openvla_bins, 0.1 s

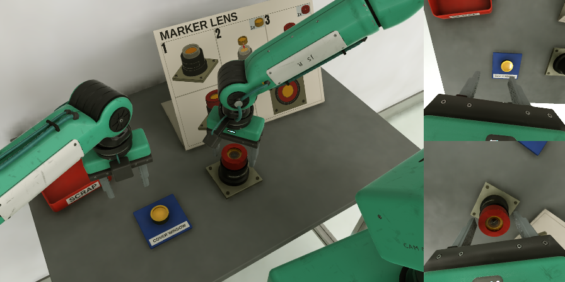R 50 32 863, 2 65 76, -93 -27 25, 76. L -163 85 737, 2 64 76, 93 -30 23, 58. Camera 757, -2 -65 -76

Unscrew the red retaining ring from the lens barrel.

128 128 128 128 128 128 83 128 128 128 128 128 128 134
